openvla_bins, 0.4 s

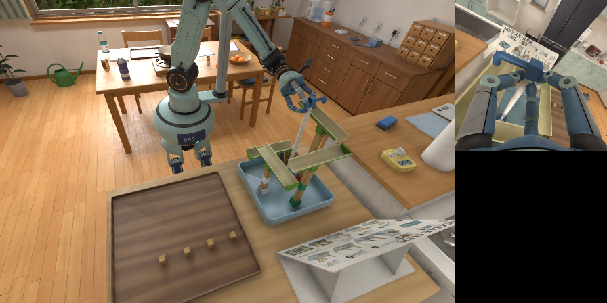R 267 -151 748, 37 81 -45, -93 29 -24, 15, tips 0 -19 146, 11 8 144, -11 7 144. Base. Camera 773, 5 -72 -70

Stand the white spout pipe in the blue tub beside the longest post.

129 134 133 129 128 130 0 128 128 128 128 128 128 128 128 128 128 128 128
